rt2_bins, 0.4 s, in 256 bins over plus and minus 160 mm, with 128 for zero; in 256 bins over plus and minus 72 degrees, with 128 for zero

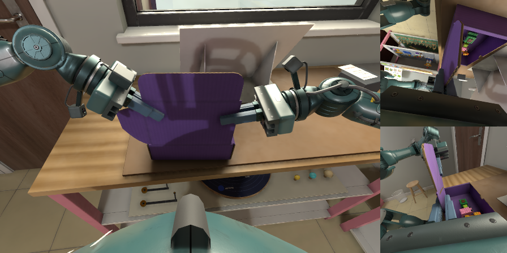R 387 -77 174, 2 96 -27, 100 -2 0, 8. L 384 70 187, 0 -77 -64, 100 0 0, 3. Base. Head 0 46. Camera 109 0 428, 70 0 -72, 0 -100 0

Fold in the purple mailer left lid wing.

0 127 128 123 128 128 128 235 128 128 128 128 128 128 254 128 128 128 128 128
